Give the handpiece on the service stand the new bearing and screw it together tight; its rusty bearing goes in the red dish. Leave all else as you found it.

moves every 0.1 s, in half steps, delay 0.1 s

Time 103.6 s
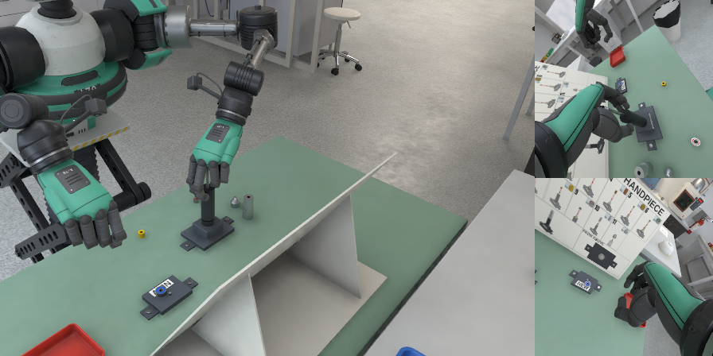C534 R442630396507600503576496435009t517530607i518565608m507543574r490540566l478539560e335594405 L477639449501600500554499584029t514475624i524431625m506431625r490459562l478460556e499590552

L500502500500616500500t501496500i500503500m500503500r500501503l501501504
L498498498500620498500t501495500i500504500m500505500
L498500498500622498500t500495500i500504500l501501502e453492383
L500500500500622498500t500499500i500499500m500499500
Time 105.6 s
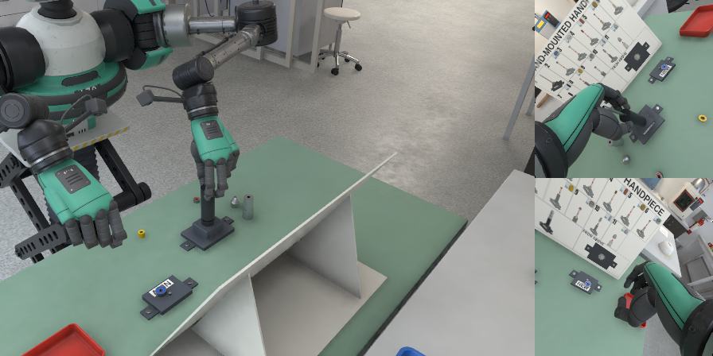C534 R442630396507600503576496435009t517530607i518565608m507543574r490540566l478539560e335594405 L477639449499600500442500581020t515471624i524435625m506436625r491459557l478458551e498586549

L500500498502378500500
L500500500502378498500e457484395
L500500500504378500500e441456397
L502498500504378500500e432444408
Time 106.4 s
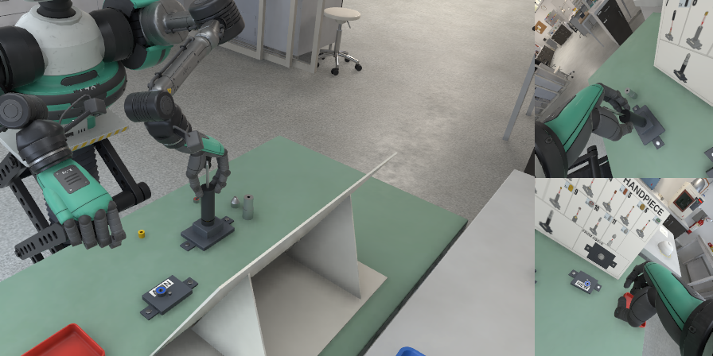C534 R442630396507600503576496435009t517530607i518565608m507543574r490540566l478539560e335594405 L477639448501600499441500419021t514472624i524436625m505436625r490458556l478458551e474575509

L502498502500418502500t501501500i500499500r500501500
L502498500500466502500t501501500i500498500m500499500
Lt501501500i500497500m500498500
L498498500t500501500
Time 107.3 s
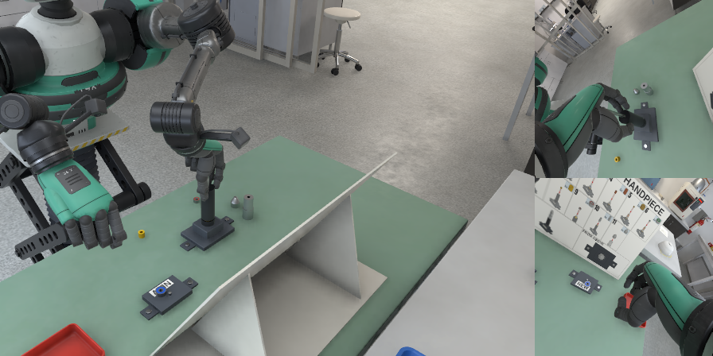C534 R442630396507600503576496435009t517530607i518565608m507543574r490540566l478539560e335594405 L477639448500600500474500403028t515475624i524432625m505432625r490459558l478459553e471578506

L498498502m501499500l501502506
Lr500501503
Lr500500502l501501504
L500500500500518500500r500500502e507500507
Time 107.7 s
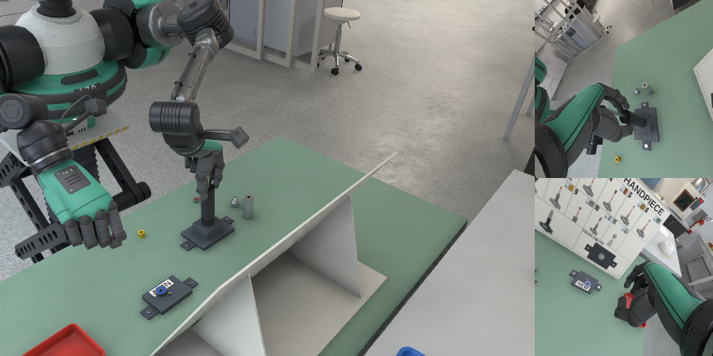C534 R442630396507600503576496435009t517530607i518565608m507543574r490540566l478539560e335594405 L477639449500600500474500403029t515475624i524431625m506431625r490460564l479461558e471577506

L498500500500564500500
L498498500500602498500e519456538
L498496500500618498500r500500501
L498498502502620500500
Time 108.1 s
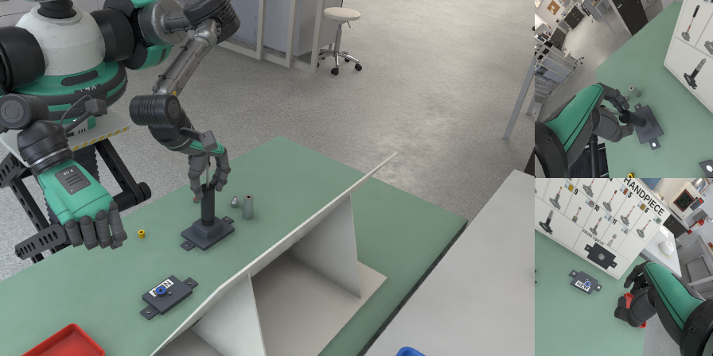C534 R442630396507600503576496435009t517530607i518565608m507543574r490540566l478539560e335594405 L477639448500600499421500438029t515475624i524431625m506431625r490460565l479461559e475570513

L500500502502620500500
L500500502500620500500
L500500500500622500500e548486595
L498498500500622500500
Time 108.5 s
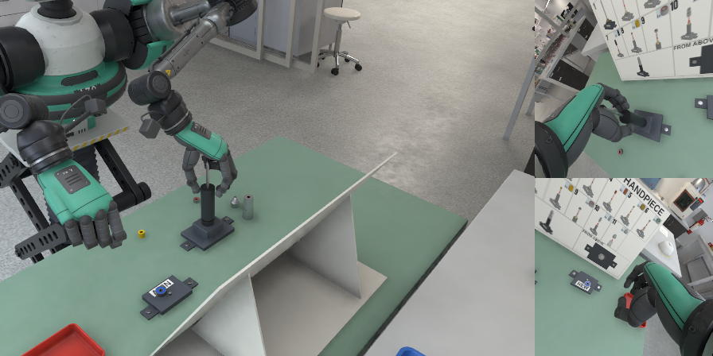C534 R442630396507600503576496435009t517530607i518565608m507543574r490540566l478539560e335594405 L477639448500600500403500523029t515475624i524431625m506431625r490460566l479461559e485566530

L498498502498620500500e543510601
L500500502498616500500
L500500502498606500500
L500500502498598502500e522532560
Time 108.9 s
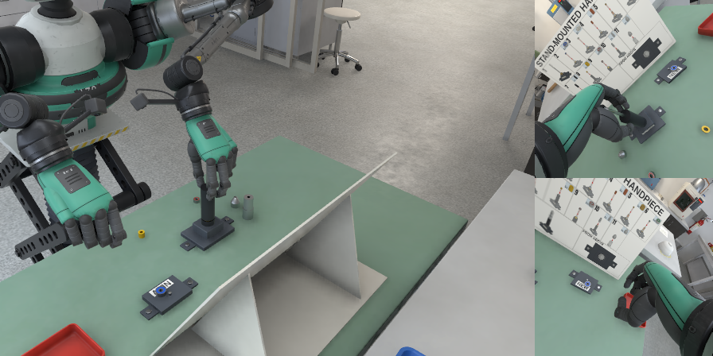C534 R442630396507600503576496435009t517530607i518565608m507543574r490540566l478539560e335594405 L477639449501600500453500588029t515475624i524431625m506431625r490460566l479461559e493570549

L502500500498592502500
L504500498498586500500
L502500498498582500500
L502500500500584500500e519590490
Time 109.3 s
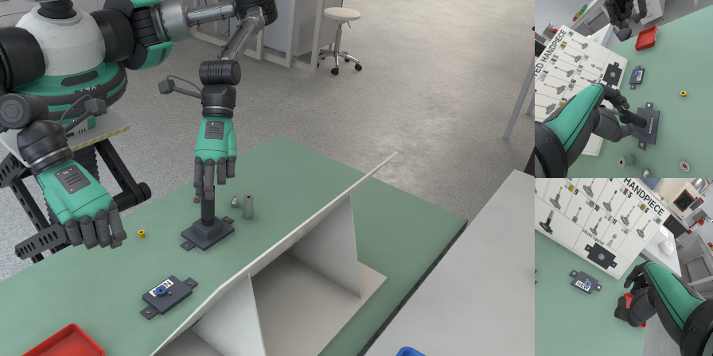C534 R442630396507600503576496435009t517530607i518565608m507543574r490540566l478539560e335594405 L477639448501600500509500600029t515475624i524431625m506431625r490460566l479461559e496576554

L502500500500590500500e515610472
L502504502500596502500e502598449
L500502500500608500500
L498502500500618498500t500495500i500503500m500504500
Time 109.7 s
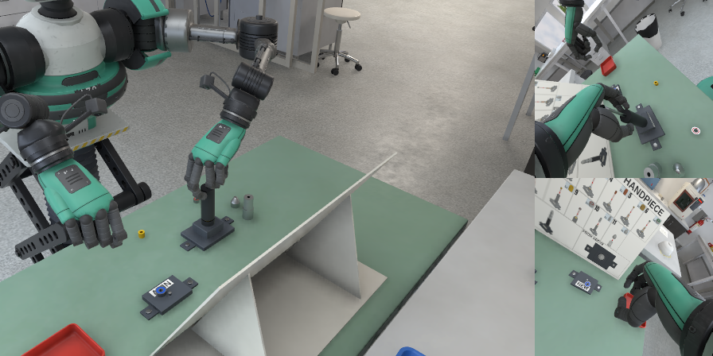C534 R442629396507600503576496435009t517530607i518565608m507543574r490540566l478539560e335594405 L477639449500600500570500571029t515475624i524431625m506431625r490460566l479461559e498595549

L498500498500622498500
L498500498500622498500t500495500i500503500m500504500e453492381
L498500500502622498500t500501500i500504501m500499501
L498498500502584498500m500499500
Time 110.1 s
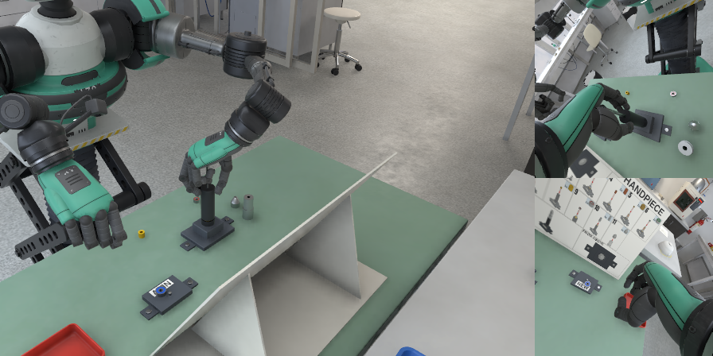C534 R442630396507600503576497435009t517530607i518565608m507543574r490540566l478539560e335594405 L477639449499600499598501479024t515473625i524435625m506434625r490460566l479461559e488598521

L498498500502492498500i500505500m500499500e502494504
L502498502502414498500t500495499i500502499m500502499
L504498503502384500500t501488497i499505498m500505498r500499499l500500499
L502498502500378500500t502482495i498507497m500508497r500500497l500500497e547502615
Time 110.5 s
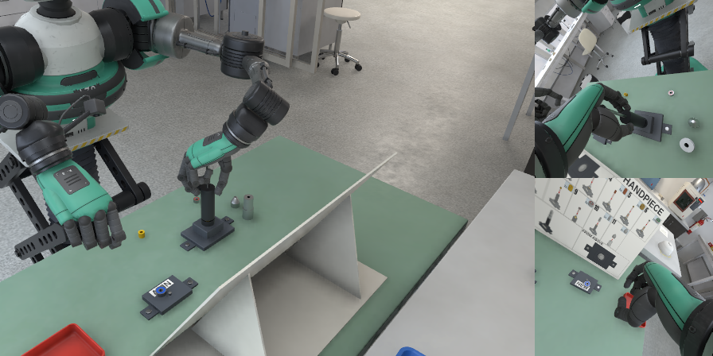C534 R442630396507600503576496435009t517530607i518565608m507543574r490540566l478539560e335594405 L477639449500600500600500506023t515474625i524436626m506434625r490460566l479461559e490598525

L500498500500376500500t503482495i498510497m499508497l501500497
L500496500500380500500r500500497
L500496500498390502500t502484496m500508497r500500497l501499497e514468579
L500496500498400500500r500500497
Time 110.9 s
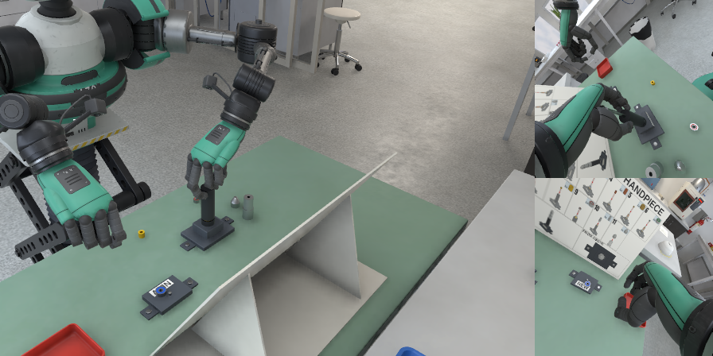C534 R442630396507600503576496435009t517530607i518565608m507543574r490540566l478539560e335594405 L477639449501600501559498580021t515471624i524436626m506435625r490460562l479461556e498597547

L498496500498404500500r500500497l500500498
L496498499498406500500r500499497l500500498
L496500499500406502500
L498500500502402502500
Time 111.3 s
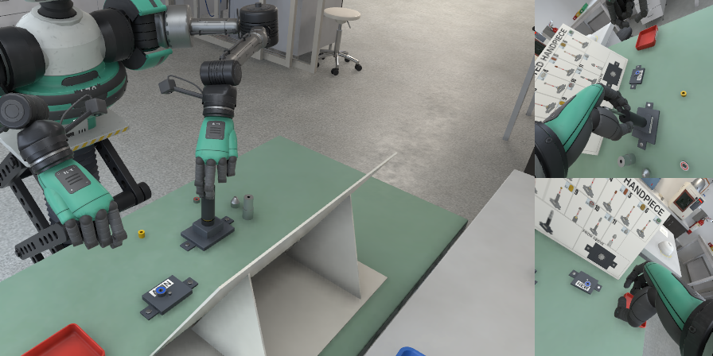C534 R442630396507600503576496435009t517530607i518565608m507543574r490540566l478539560e335594405 L477639449500600500492500600021t515471624i524437625m507435625r490460559l479460553e499589555

L500498500502396500500r500499498l500499499
L500498498502388500500
L500498498502382500500
L500500500502378498500t502483495r499499499l500499499e467492395
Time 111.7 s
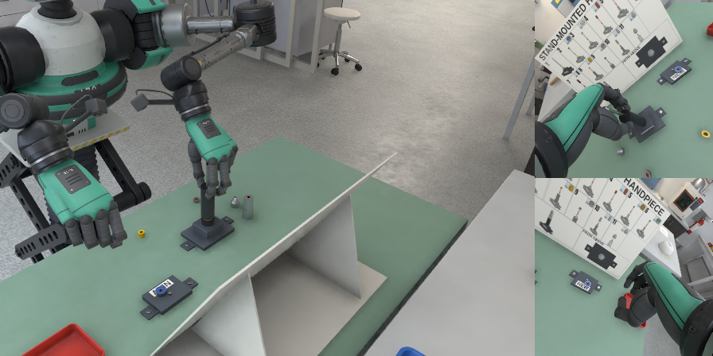C534 R442630396507600503576496435009t517530607i518565608m507543574r490540566l478539560e335594405 L477638448499600500417499556021t515471624i524437625m507435624r490458557l479459552e495584540

L498500500502378498500e454482393
L498500500504378500500e439456397
L498498502504378501500e430446406
L498496502502378500500e427450418
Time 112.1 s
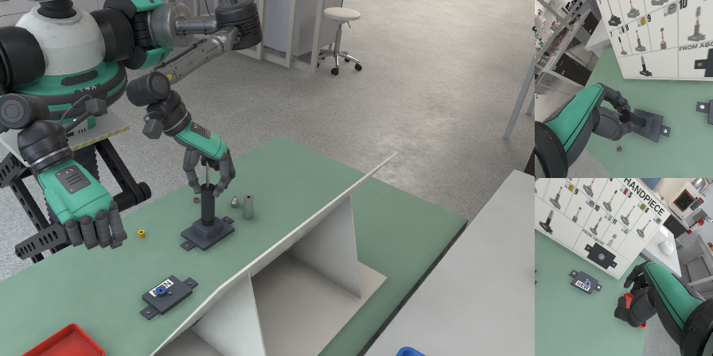C534 R442630396507600503576496435009t517530607i518565608m507543574r490540566l478539560e335594405 L477638448500600499402500482021t515471624i524437625m507435624r490458556l478458551e487580524

Re502500500 L500498502502378500500e429468428
L500494500500378500500
L500496500500384500500e462522456
L500498500500424502500
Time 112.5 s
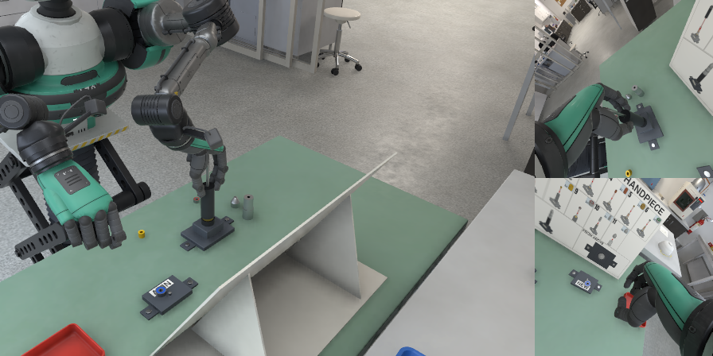C534 R442630396507600503576496435009t517530607i518565608m507543574r490540566l478539560e335594405 L477638448500600500453500412021t515471624i524437626m507435624r490458556l478458551e474575509

L500496500500470500500
L498494502
L500494502
L500496500
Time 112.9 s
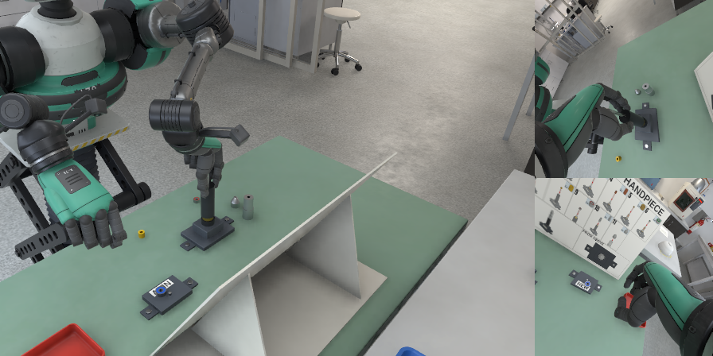C534 R442630396507600503576496435009t517530607i518565608m507543574r490540566l478539560e335594405 L477637449500600500475500403021t515471624i524437625m507435624r490458556l478458551e471577506

hold
hold
hold
L500486502e494482501
L500474502500506500500t502485495m499507498r500499500e491472505
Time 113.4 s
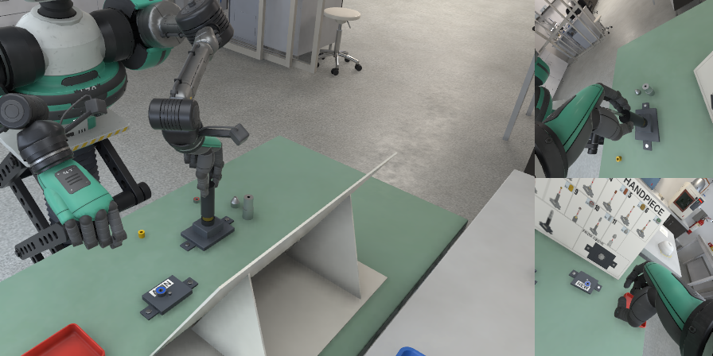C534 R442630396507600503576496435009t517530607i518565608m507543574r490540566l478539560e335594405 L477636449500600500474500403021t515471624i524437625m507435624r490458556l478458551e470575506

L498468500500538500500t502486496i498509497m499506498e504474516
L498470500500572500500e516470528
L500458500500588500500e507440539
L500452502500590500500i499508498e504430548
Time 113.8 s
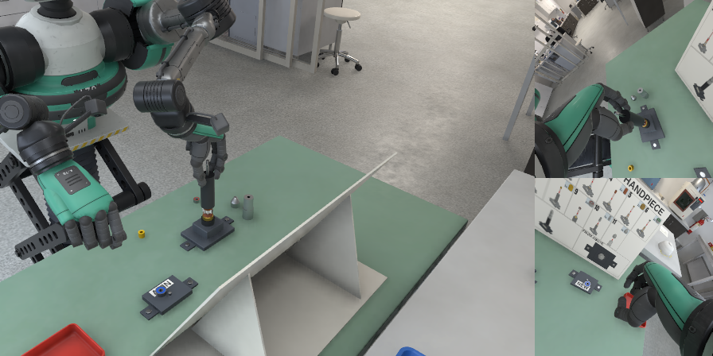C534 R442630396507600503576497435009t517530607i518565608m507543574r490540566l478539560e335594405 L477631448500600500442500418021t516472624i524437625m506436625r490457556l478458551e471571509

L498448502500590500500t501487497m500505499e511440557
L498448500500590500500e520454564
L500448500500590500500e525462571
L500446502500590500500e529472575
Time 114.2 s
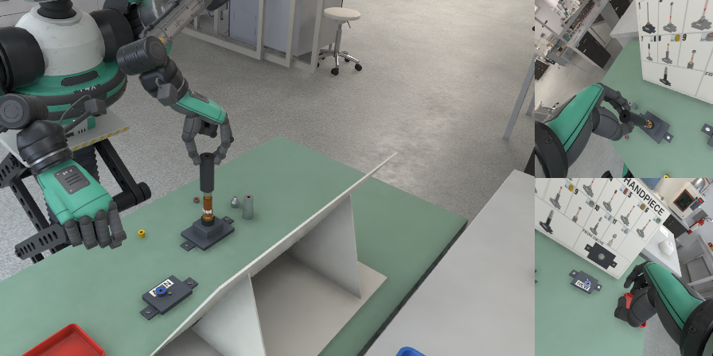C534 R442630396507600503576496435009t517530607i518565608m507543574r490540566l478539560e335594405 L477620448500600500404500472021t516472624i524437626m506436625r490457556l478458551e474558521

L500446502500590498500e540492580
L500446502500590498500e542504579
L500448500500590500500e538510580
L500452500500584500500e533516570
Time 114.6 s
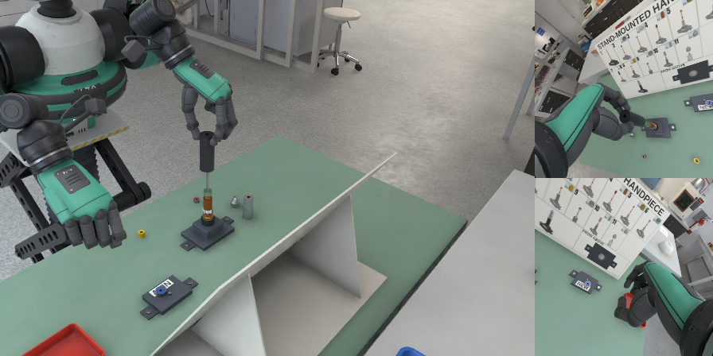C534 R442630396507600503576496435009t517530607i518565608m507543574r490540566l478539560e335594405 L477608449500600500407500537021t516472624i524437626m506436625r490457556l478458551e482555537

L502468502498554500500e520512546
Le508506517
hold
Lt500487497
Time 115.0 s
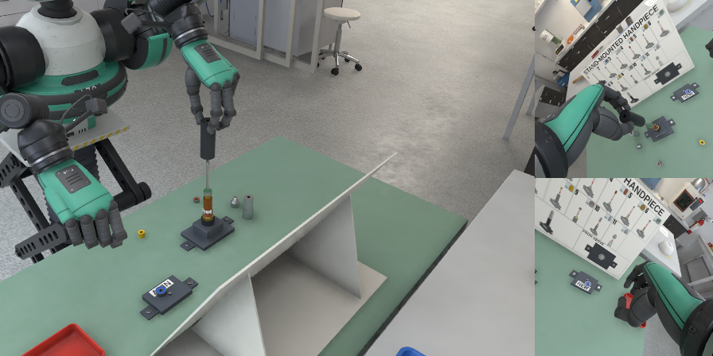C534 R442630396507600503576496435009t517530607i518565608m507543574r490540566l478539560e335594405 L477603449500600499424500565021t516472624i524437626m506436625r490457556l478458551e486557547

L500498500
L502488502500500500500
L510478503500504500500
L543484507500514500500
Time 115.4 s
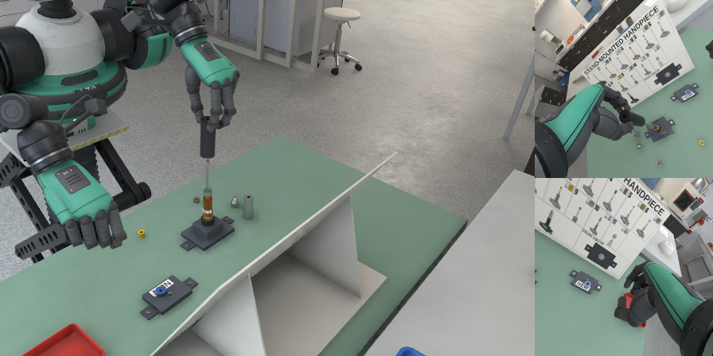C534 R442630396507600503576496435009t517530607i518565608m507543574r490540566l478539560e335594405 L478601449500600500425500566021t515472625i524437626m506436625r490457556l478458551e486557547

L574500511500524500500
L578530512500530500500
L566556510500534500500e527546539
L547576508500534500500e524548531
